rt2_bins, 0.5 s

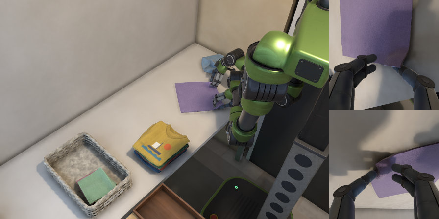R 519 -284 855, 22 34 -91, -68 72 11, 29, tips 0 -24 146, 12 23 147, -12 23 147. L 387 -146 855, 51 21 -84, -62 -58 -52, 29, tips 0 24 146, 12 -23 147, -12 -23 147. Base. Camera -140 978 2050, 44 -54 -72, -77 -64 1

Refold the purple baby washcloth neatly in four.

0 128 128 146 120 137 129 187 128 127 128 128 129 128 128 129 128 125 129 145 116 134 133 187 128 129 128 128 127 128 128 127 128 128 128 128
